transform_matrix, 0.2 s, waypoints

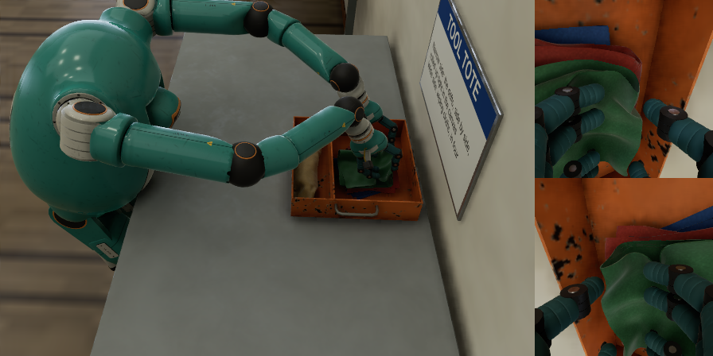R 724 -52 67, 50 10 -86, -87 7 -49, 32, tips 0 -25 145, 12 24 146, -12 24 146. L 725 31 69, 51 -12 -85, 86 6 50, 31, tips 0 25 145, 12 -23 146, -12 -24 146. Base. Camera 466 -1039 1022, -3 70 -71, 100 5 0
right matrix: -0.006 -0.867 0.499 0.724 -0.993 0.066 0.103 -0.052 -0.122 -0.495 -0.860 0.067; gripper: 0.032; thumb: 0.000 -0.025 0.145; index: 0.012 0.024 0.146; middle: -0.012 0.024 0.146
left matrix: 0.014 0.862 0.506 0.725 0.991 0.055 -0.122 0.031 -0.133 0.503 -0.854 0.069; gripper: 0.031; thumb: 0.000 0.025 0.145; index: 0.012 -0.023 0.146; middle: -0.012 -0.024 0.146
base: 0.000 0.000 0.000

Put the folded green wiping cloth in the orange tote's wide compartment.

right matrix: -0.002 -0.853 0.521 0.732 -0.992 0.066 0.104 -0.052 -0.123 -0.517 -0.847 0.069; gripper: 0.016; thumb: 0.000 -0.014 0.142; index: 0.012 0.016 0.144; middle: -0.012 0.016 0.144
left matrix: 0.009 0.851 0.526 0.733 0.991 0.062 -0.117 0.031 -0.132 0.522 -0.843 0.071; index: 0.012 -0.024 0.147; middle: -0.012 -0.023 0.146
